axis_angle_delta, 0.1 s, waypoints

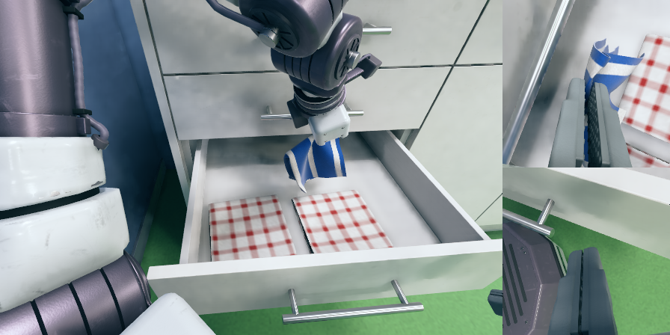R 405 -97 80, 11 64 -76, 99 -17 0, 0. L 499 202 156, 57 9 -82, -50 -75 -43, 6. Head 40 41. Camera 117 54 415, 57 49 -66, 65 -76 0

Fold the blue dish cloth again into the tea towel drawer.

right position: 0.0 0.0 -0.1; rotation: 0.25 -0.59 -0.77 0.6; gripper: 0.1
left position: -0.3 0.8 -1.1; rotation: 0.66 -0.75 0.04 1.9; gripper: 0.5
head: -0.1 0.1
